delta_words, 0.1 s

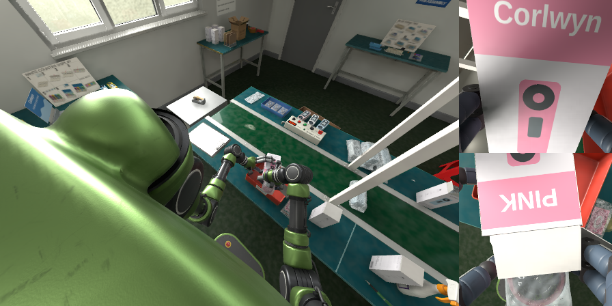R 200 725 316, 7 98 16, 95 -1 -32, 51, tips 0 -34 145, 12 34 146, -12 34 146. L 233 754 435, 99 3 -15, -6 98 -17, 65, tips 0 41 145, 12 -42 147, -12 -42 147. Base. Camera 946, 0 82 57, 100 0 0

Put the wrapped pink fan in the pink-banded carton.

R near 1 tipaway 0 close 15t500511498i500491498m500490498 L right 0 tipaway 0 close 14t500494499i500506500m500506500 B500500500
